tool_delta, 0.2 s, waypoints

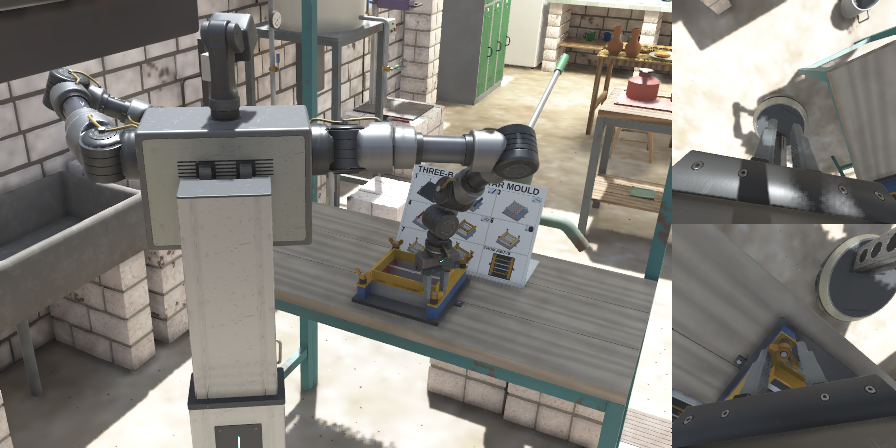R 273 983 1632, 0 100 0, -92 0 -39, 36. L -464 859 1787, 0 100 0, 91 0 40, 20. Base. Camera 1933, 0 43 90, 100 -1 0

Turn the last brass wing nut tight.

R500500477500500500500 L500499500500499501500 B500500500
